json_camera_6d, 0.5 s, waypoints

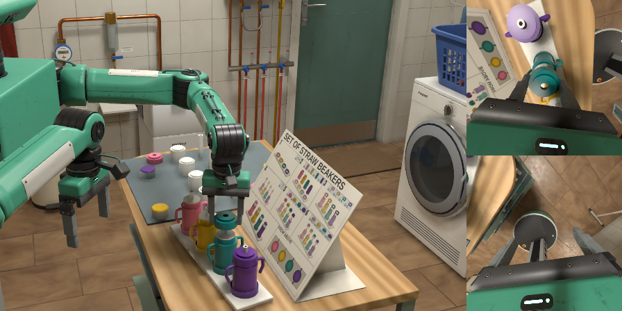R -287 140 1147, -2 91 41, -30 39 -87, 110. L -18 153 1400, -2 91 41, -100 -4 4, 56. Base. Camera 873, 2 -91 -41
{"right": {"position": [-0.287, 0.140, 1.147], "rotation": [0.953, 0.137, -0.270, -0.303, 0.386, -0.872], "gripper": 0.110}, "left": {"position": [-0.018, 0.153, 1.400], "rotation": [-0.058, 0.407, -0.912, -0.998, -0.043, 0.044], "gripper": 0.056}, "base": [0.000, 0.000, 0.000]}

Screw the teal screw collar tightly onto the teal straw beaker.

{"right": {"position": [-0.287, 0.139, 1.147], "rotation": [0.953, 0.137, -0.270, -0.303, 0.385, -0.872], "gripper": 0.110}, "left": {"position": [-0.018, 0.180, 1.412], "rotation": [-0.058, 0.406, -0.912, -0.998, -0.041, 0.045], "gripper": 0.046}, "base": [0.000, 0.000, 0.000]}
